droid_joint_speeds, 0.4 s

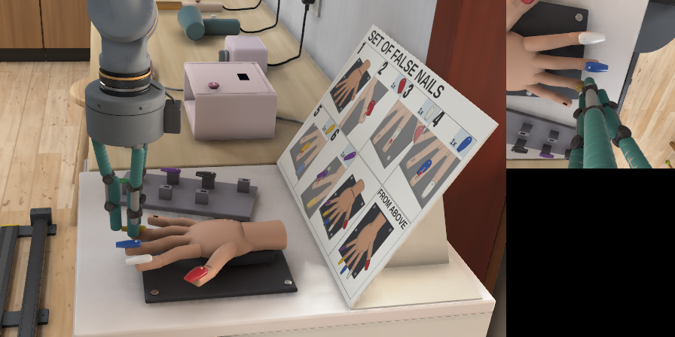R joints -4 98 55 103 -6 26 29, 190 -360 59, 0 0 -100, -77 64 0, 17. Torso joints 793. Camera -639 -332 574, 86 -21 -46, -21 -98 6

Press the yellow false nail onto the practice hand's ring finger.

[0.01, -0.01, 0.00, -0.01, -0.01, 0.02, 0.00, 0.79, 0.001]
